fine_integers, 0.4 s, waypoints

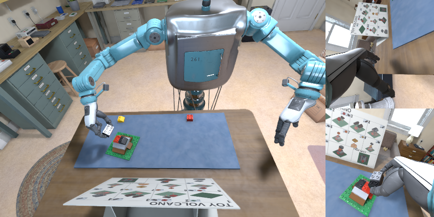R 488 -472 135, 10 40 -91, 97 -25 0, 28, tips 15 16 124, 15 73 125, 6 45 63. L 561 241 157, 28 20 -94, -57 82 0, 96, tips 15 12 123, 21 -106 124, 4 -106 125. Base. Camera 884 -181 685, -68 -6 -73, 1 100 -9
48803,-47207,13547,-22422,-17443,-4884,2755,1510,1633,12436,1548,7324,12536,636,4451,6258,56073,24129,15659,-8419,26714,1497,9600,1516,1193,12311,2122,-10562,12426,407,-10615,12531,0,0,0

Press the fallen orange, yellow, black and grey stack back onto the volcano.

49734,-45049,12963,-20433,-15003,-8591,1206,1608,3272,12224,1712,5713,12200,636,4453,6249,56096,24122,15641,-8417,26717,1503,9600,1513,1192,12311,2123,-10561,12426,407,-10614,12531,11,5,4
